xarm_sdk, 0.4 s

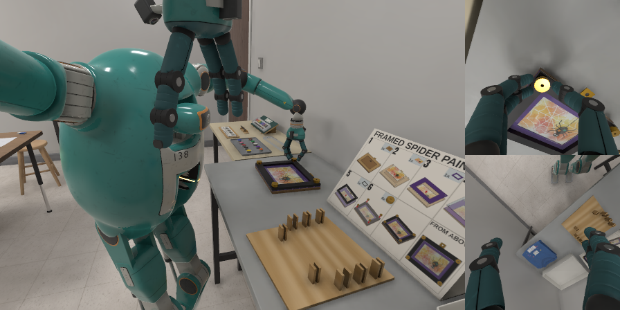R 370 -286 1195, 0 0 -100, 0 100 0, 126, tips 0 -75 146, 12 74 147, -12 74 147. L 317 600 807, 2 -2 -100, 94 -34 3, 29, tips 0 23 145, 12 -22 146, -12 -22 146. Base. Camera 529 -545 1264, -39 84 -37, 91 42 -1
right.set_servo_cartesian([369.9, -286.4, 1195.0, 179.9, -0.2, 180.0])
right.set_gripper_position(850)
right.move_thumb(0.0, -74.9, 145.6)
right.move_index(11.5, 73.7, 146.7)
right.move_middle(-11.5, 73.7, 146.7)
left.set_servo_cartesian([316.6, 599.7, 806.8, 178.2, 0.7, 70.2])
left.set_gripper_position(193)
left.move_thumb(0.0, 23.5, 145.5)
left.move_index(11.5, -22.4, 146.4)
left.move_middle(-11.5, -22.0, 146.4)
base.move(0.0, 0.0, 0.0)

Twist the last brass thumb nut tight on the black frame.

right.set_servo_cartesian([369.9, -286.4, 1194.9, 179.9, -0.2, 180.0])
right.move_index(11.5, 73.6, 146.8)
right.move_middle(-11.5, 73.6, 146.8)
left.set_servo_cartesian([316.7, 601.7, 806.9, 179.5, 2.1, 123.8])
left.set_gripper_position(196)
left.move_thumb(0.0, 22.9, 145.4)
left.move_index(11.5, -22.5, 146.3)
left.move_middle(-11.5, -22.3, 146.4)
base.move(-0.2, 0.0, 0.0)
